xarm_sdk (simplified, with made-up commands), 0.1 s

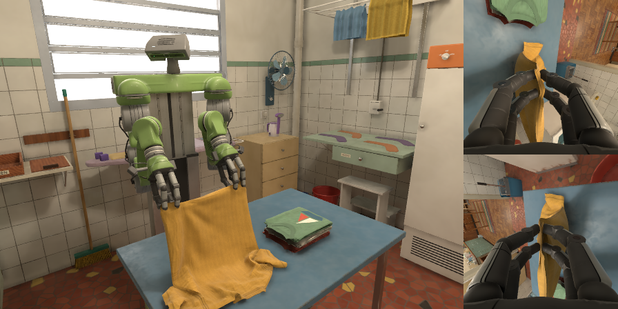R 583 -225 246, 61 3 -79, -79 -11 -61, 0, tips 18 -7 147, 18 9 147, -18 8 147, -18 -7 148. L 550 25 243, 60 8 -79, 79 11 61, 0, tips 19 4 147, 18 -11 147, -18 -9 146, -18 7 148. Base. Camera 1343 -435 599, -84 47 -26, 49 87 -2
right.set_servo_cartesian([583.4, -225.0, 245.9, -142.5, -2.5, -84.1])
right.set_gripper_position(0)
right.move_thumb(18.4, -6.8, 147.0)
right.move_index(18.4, 8.7, 147.5)
right.move_middle(-18.4, 8.2, 147.2)
right.move_ring(-18.4, -7.4, 147.8)
left.set_servo_cartesian([549.5, 24.7, 243.4, 142.6, 0.0, 97.7])
left.set_gripper_position(0)
left.move_thumb(18.9, 3.8, 147.1)
left.move_index(18.4, -11.4, 147.0)
left.move_middle(-18.4, -9.1, 146.3)
left.move_ring(-18.4, 6.9, 147.8)
base.move(0.0, 0.0, 0.0)

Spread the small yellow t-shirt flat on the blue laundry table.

right.set_servo_cartesian([560.5, -228.3, 221.8, -145.6, -2.3, -84.0])
right.move_thumb(18.4, 24.5, 125.6)
right.move_index(18.4, -35.3, 113.8)
right.move_middle(-18.4, -33.7, 115.3)
right.move_ring(-18.4, 38.0, 113.1)
left.set_servo_cartesian([526.7, 21.4, 219.5, 145.2, -0.1, 97.7])
left.move_thumb(18.7, -28.6, 124.6)
left.move_index(18.4, 32.0, 115.6)
left.move_middle(-18.4, 32.7, 116.3)
left.move_ring(-18.4, -37.6, 113.4)
